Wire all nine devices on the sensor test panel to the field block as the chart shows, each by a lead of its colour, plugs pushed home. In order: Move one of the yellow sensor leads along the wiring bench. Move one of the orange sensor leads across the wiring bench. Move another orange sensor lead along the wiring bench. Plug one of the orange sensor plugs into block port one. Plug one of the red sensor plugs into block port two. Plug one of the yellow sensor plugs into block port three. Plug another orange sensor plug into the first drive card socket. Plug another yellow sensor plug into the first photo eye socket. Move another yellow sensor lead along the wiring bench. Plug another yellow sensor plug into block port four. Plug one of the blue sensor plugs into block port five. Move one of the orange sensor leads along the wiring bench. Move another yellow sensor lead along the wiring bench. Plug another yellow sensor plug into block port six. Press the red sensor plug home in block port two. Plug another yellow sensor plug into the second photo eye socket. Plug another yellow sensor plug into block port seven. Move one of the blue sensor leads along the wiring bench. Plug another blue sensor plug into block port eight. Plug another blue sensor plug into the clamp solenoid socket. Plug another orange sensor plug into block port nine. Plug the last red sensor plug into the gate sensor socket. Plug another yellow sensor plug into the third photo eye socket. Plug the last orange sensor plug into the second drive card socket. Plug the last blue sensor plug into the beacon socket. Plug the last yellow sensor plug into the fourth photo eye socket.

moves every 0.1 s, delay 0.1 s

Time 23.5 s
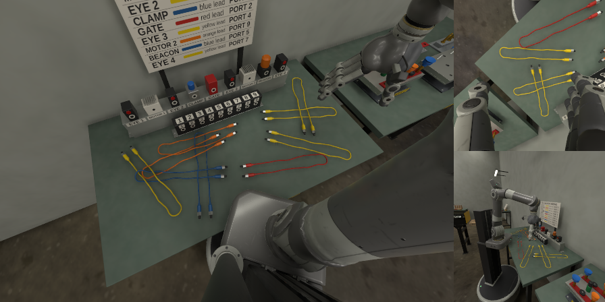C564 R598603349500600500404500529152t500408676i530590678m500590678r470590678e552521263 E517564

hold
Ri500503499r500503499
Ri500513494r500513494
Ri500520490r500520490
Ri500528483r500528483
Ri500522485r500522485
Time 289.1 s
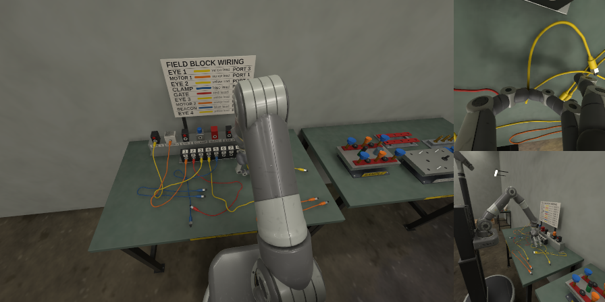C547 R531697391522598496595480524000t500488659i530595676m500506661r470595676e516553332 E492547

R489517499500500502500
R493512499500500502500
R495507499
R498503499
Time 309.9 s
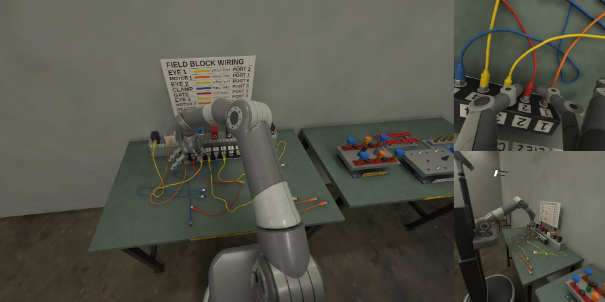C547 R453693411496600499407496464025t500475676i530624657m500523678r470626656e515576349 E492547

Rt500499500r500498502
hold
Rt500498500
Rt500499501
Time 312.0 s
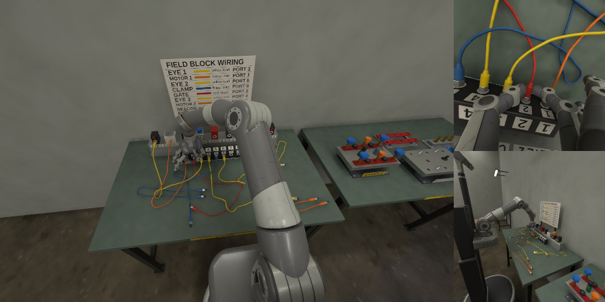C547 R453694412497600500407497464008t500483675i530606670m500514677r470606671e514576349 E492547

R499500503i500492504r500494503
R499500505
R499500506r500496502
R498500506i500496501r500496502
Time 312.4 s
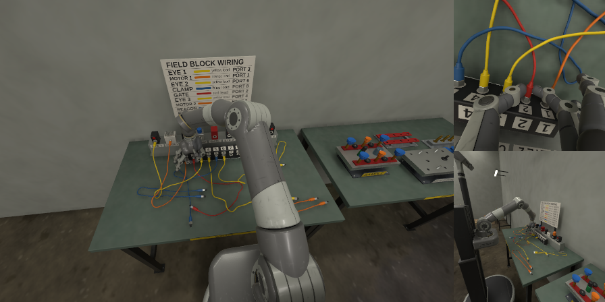C547 R453694412497600499407496464008t500483675i530598675m500514677r470599674e514577350 E492547

hold
R499499506
hold
hold
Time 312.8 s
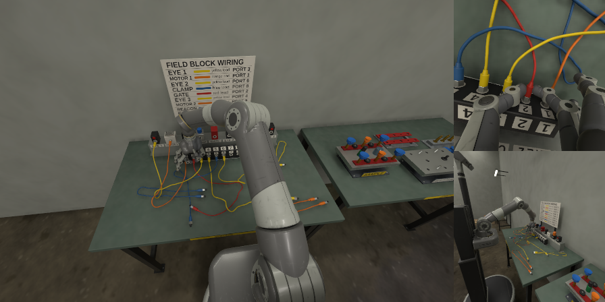C547 R453694412497600499407496465008t500483675i530594676m500514677r470596676e514577350 E492547

R499500503
R499500500t500517493m500474488r500499500
Rt500506498m500491497
Rt500499500m500501500r500501500
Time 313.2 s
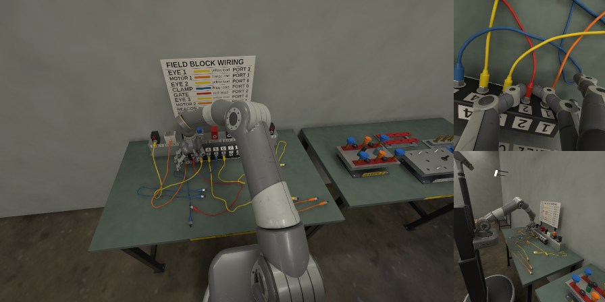C547 R453694412497600499407497465009t500483675i530594676m500515677r470595676e514576349 E492547

Rt500498500m500502500r500501500
Rt500497500m500503500
R500500500t500496500m500504500
Rt500495500i500514493m500505500r500514492
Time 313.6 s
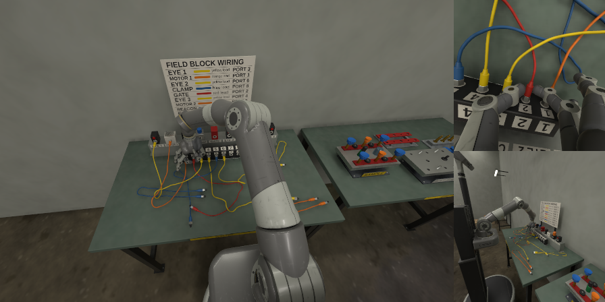C547 R453694412496600500407497464014t500480676i530594676m500517678r470596676e514576349 E492547

Rt500495500i500517491r500520487
Rt500498500i500521488r500520487
Ri500514490r500515489
Ri500512491m500502501r500510493
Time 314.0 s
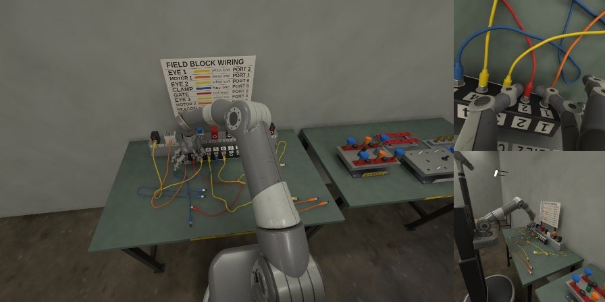C547 R453693412496600500407496464022t500476675i530613666m500521678r470616664e514576349 E492547

Rt500499501i500509493r500506495
Ri500506496m500502501r500504497
R501498498t500498501i500503498
R501495495m500502500
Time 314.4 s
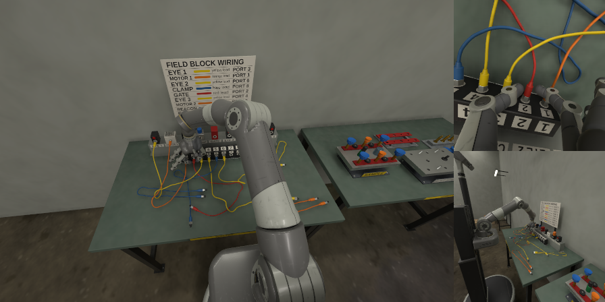C547 R453693412496600500407496464022t500476676i530624657m500522678r470624657e515576349 E492547

R502490491501500499500m500501500
R502484487501500497500
R502479481501500495500t500500499m500499500
R502476476502500493500
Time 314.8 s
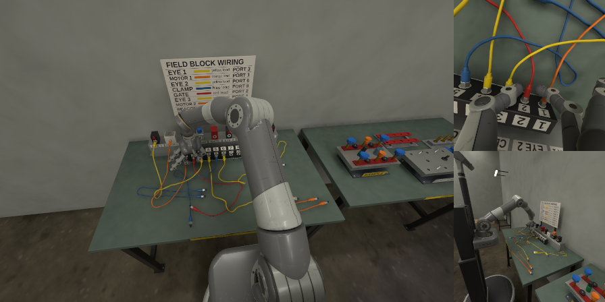C547 R454688407499600501407500464025t500475676i530625657m500523678r470625657e514568344 E492547

R503476473503500493500t500501500
R503478471502500494500
R503484476501500496500e500483485
R502490484
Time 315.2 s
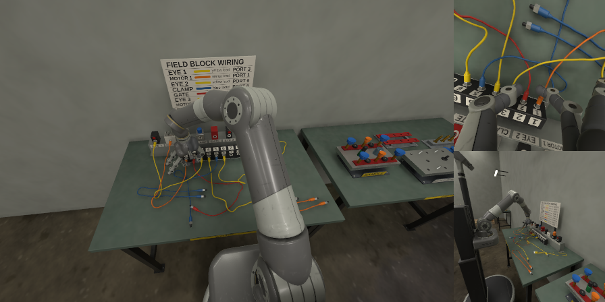C547 R455678395508600505407509464023t500475676i530625657m500522678r470625657e513557335 E492547

R501496493
R500499498499500499500
hold
hold
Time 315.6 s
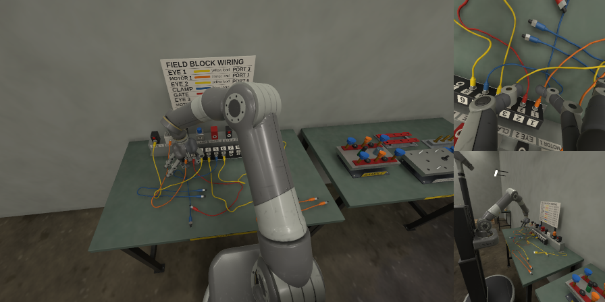C547 R456676392509599505407510464023t500476676i530625657m500522678r470625657e513556334 E492547

Rt500499500m500501500
Rt500490504m500510503
Rt500468507m500532506
Rt500446503m500549503
Rt500443497m500552498
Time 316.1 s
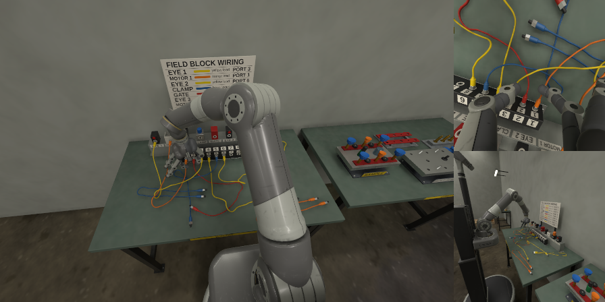C547 R456676392510599504407511464060t500458682i530625657m500542683r470625657e513556334 E492547

Rt500458493m500539494
Rt500478494m500522495
Rt500490496m500509497
hold
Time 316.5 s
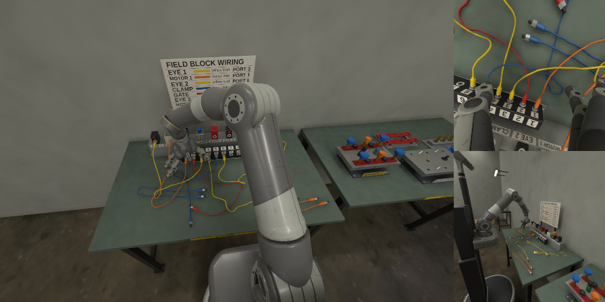C547 R456676392510599504407511464152t500411678i530625657m500588679r470625657e513556334 E492547

R502500500500501500500t500502499m500497499
R509500501500504500500t500511500m500489500
R519500503500508501500m500489500
R534500506500515502500t500510499m500489499
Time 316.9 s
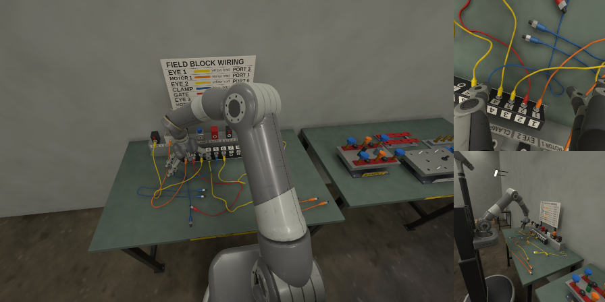C547 R458676392510599504406511469143t500416677i530625657m500582679r470625657e515555333 E492547

R547500508500521503500t500508499m500489499
R555500508500524504500t500507499m500489500
R557499509500525503500t500506499m500488500
R558500509501525503500t500506499m500487500
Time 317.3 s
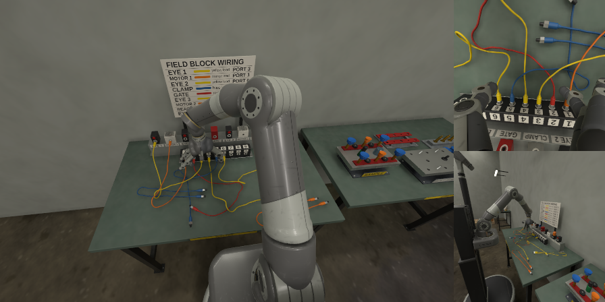C547 R480676396506600502400506501120t500425676i530625657m500569678r470625657e527550330 E492547

R558500509501525503500t500507500m500488500
R558499509501525503500t500508500m500488500
R558500509501525502500t500509500m500488500
R558500510502525502500t500509500m500488495
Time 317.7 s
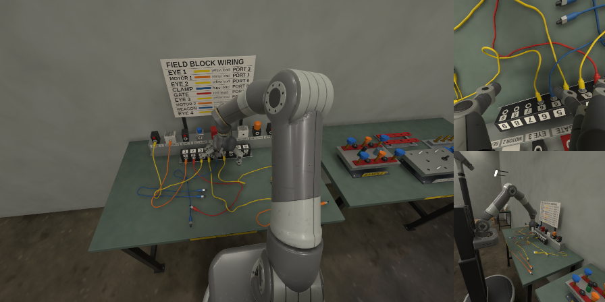C547 R505676400502600502408501539097t500433676i530625657m500554678r470625657e537546327 E492547

R557500510502526502500t500510500m500488490
R558500509502526502500t500510500m500486483
R558500509503525502500t500510500m500489487
R557502509503525501500t500510500m500490493
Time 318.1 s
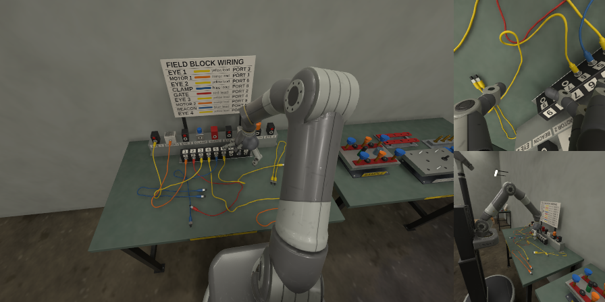C547 R532676404500600505431496573069t500443676i530624657m500535664r470625657e546545324 E492547

R557505509503525501500t500512493m500490498
R556511509503524501500t500512488m500494499
R556515509503524500500t500512484m500494499e519510507
R553516508503523500500t500512488
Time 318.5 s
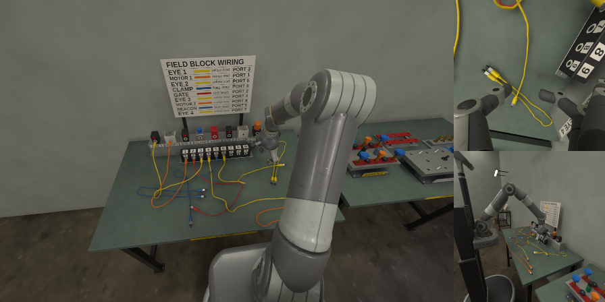C547 R557680408501600509464492593044t500458668i530624657m500526660r470625657e554549326 E492547

R548515508503521499500t500509493m500497500
R535512505502516499500t500507497
R522507504502510499500t500505499
R511503502t500505500
